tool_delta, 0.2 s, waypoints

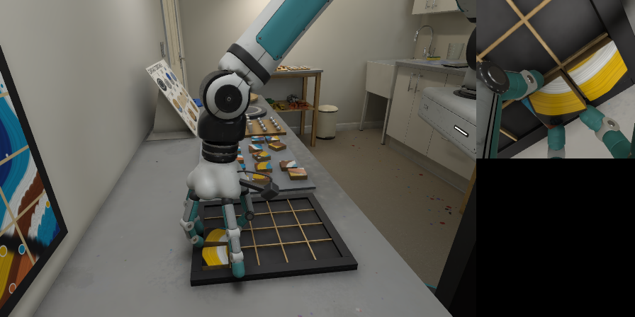R -56 334 410, -12 99 -8, -99 -13 -9, 47, tips 0 -31 147, 106 -34 135, 19 26 147, -18 26 147, -105 -34 136. Camera 364, -2 41 91, 100 4 0

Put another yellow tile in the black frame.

R500500500500500500502t500499500i500500500m500501500r499501500l501500502
